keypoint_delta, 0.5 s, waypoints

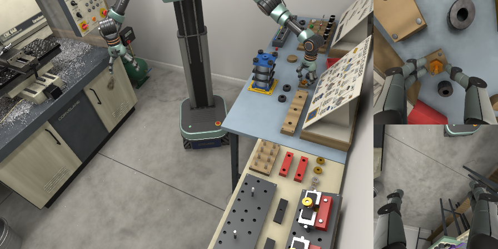R -456 769 1130, 2 99 -12, 100 -2 1, 126, tips 0 -75 146, 12 74 147, -12 74 147. L 516 989 1127, 0 100 0, -51 0 86, 36, tips 0 27 146, 12 -26 147, -12 -26 146. Base. Camera 1866, -11 74 66, 99 15 0

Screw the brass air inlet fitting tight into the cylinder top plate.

R501500501498498500498500500 L500501500505500492495500508t500495500i500505500m500504500 B500500500
